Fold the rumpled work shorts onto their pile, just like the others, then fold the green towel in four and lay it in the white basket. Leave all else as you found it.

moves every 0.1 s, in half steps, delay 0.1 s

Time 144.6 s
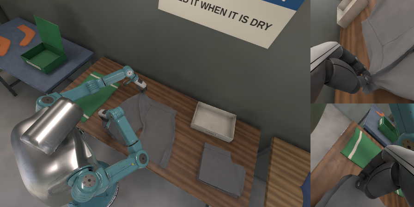C554 R440754389495600504421494561000t514545621i517558624m504558624e497739322 L496771470501600509402500519000t517455622i521444625m503448624e412729437

R536468483502502505500 L509484493503498499500
R536466483 L510484496502496501500
R536466483503500503500 L511482494500496500500
R536466483503500503500 L511482494
R536468483503502503500 L511482494500498500500
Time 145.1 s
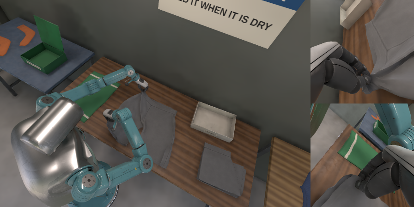C554 R449745385492599507421489561000t514545621i517558624m504558624e503736316 L499767469502600509401500516000t517455622i521444625m503448624e413727437

R536468483503502503500 L511484494502496501500
R533468484503500503500 L509484495
R522478490501500503500 L506488496
hold
hold
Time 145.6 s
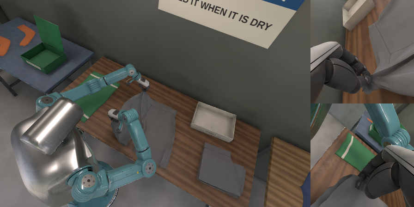C554 R456738381489599509422486561000t514545621i517558624m504558624e507734311 L502763468501599510401500515000t517455622i521444625m503448624e415725437

hold
hold
hold
B501498500
B504492500
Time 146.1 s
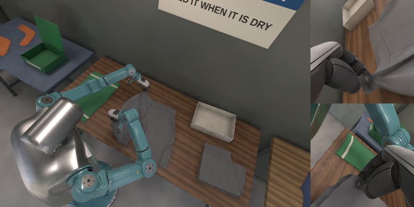C554 R456738381489599509422486561000t514545621i517558624m504558624e507734311 L502763468501599510401500515000t517455622i521444625m503448624e415725437

B508482500
B514470500
B519459500
B523452500
R503500497 B525447500
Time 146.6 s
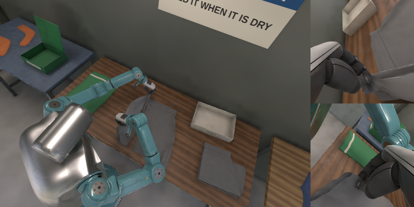C554 R471738374489599509422486561000t514545621i517558624m504558624e519734305 L516763460501599510401500515000t517455622i521444625m503448624e427725430

B526444500
B525445500
B524449500
B521455500
Li498527487 B517463500
